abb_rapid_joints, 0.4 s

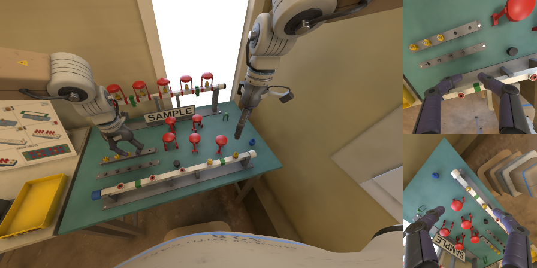R joints 139 17 -126 104 -60 39 30, 380 -190 283, 0 0 -100, -80 60 0, 94, tips 0 -57 146, 0 53 147. L joints 116 20 -125 98 -61 20 -112, 413 209 154, 0 0 -100, -13 -99 0, 29, tips 0 23 146, 0 -22 146. Torso joints 540. Base. Camera 97 -12 587, 65 -10 -75, -15 -99 0
T_ROB_R: MoveAbsJ [138.7,17.1,-126.3,104.4,-59.6,39.1,30.4], vmax, fine, tool0;
T_ROB_R: g_MoveTo 94.0;
T_ROB_R: Set_thumb [0.0,-57.2,146.0];
T_ROB_R: Set_index [0.0,53.4,146.6];
T_ROB_L: MoveAbsJ [115.6,20.1,-124.8,97.7,-61.3,19.7,-111.9], vmax, fine, tool0;
T_ROB_L: g_MoveTo 28.7;
T_ROB_L: Set_thumb [0.0,23.2,146.3];
T_ROB_L: Set_index [0.0,-22.1,146.5];
Set_torso [539.9];
Set_base [0.0,0.0,0.0];

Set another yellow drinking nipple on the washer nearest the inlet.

T_ROB_R: MoveAbsJ [135.5,11.5,-127.0,105.9,-52.7,35.0,-6.5], vmax, fine, tool0;
T_ROB_R: g_MoveTo 65.4;
T_ROB_R: Set_thumb [0.0,-45.5,145.9];
T_ROB_R: Set_index [0.0,34.2,146.5];
T_ROB_L: MoveAbsJ [110.0,26.5,-123.9,88.4,-65.7,17.8,-81.6], vmax, fine, tool0;
T_ROB_L: g_MoveTo 28.9;
T_ROB_L: Set_thumb [0.0,23.3,146.3];
T_ROB_L: Set_index [0.0,-22.6,147.2];
